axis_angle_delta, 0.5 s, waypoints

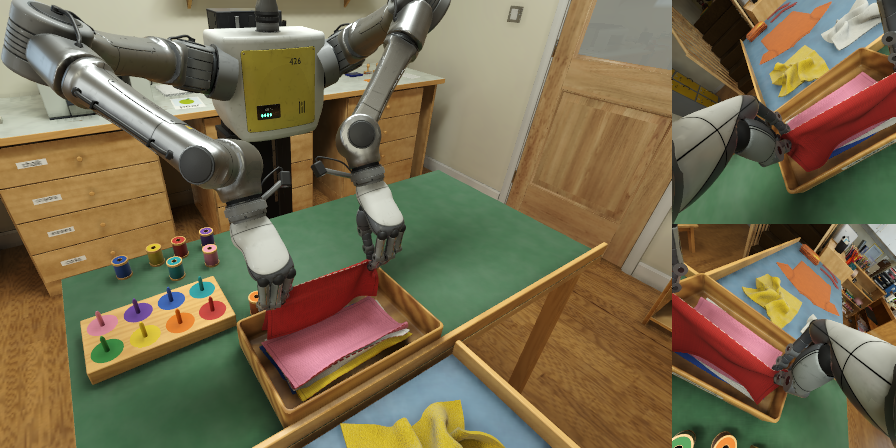R 683 -289 896, -8 0 -100, 100 1 -8, 0, tips 17 41 133, 26 53 135, 3 48 133, -11 50 131. L 673 -79 895, -8 0 -100, -100 0 8, 0, tips 20 -56 129, 27 -67 135, 6 -57 137, -11 -54 131. Base. Camera 1131 -471 1360, -70 47 -55, 54 84 4

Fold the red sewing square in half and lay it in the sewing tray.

right position: 2.3 0.0 -1.3; rotation: -0.06 1.00 0.01 1.8; thumb: 0.4 3.6 -2.0; index: -0.8 -2.4 -1.3; middle: 0.2 -0.7 -0.4; ring: 0.0 0.2 0.1
left position: 2.3 0.0 -1.2; rotation: -0.12 0.99 -0.03 2.0; thumb: 0.2 -2.5 -1.6; index: -0.6 2.3 -1.0; middle: -0.1 1.6 -0.9; ring: 0.0 0.0 0.0
base: 0.0 0.0 0.0
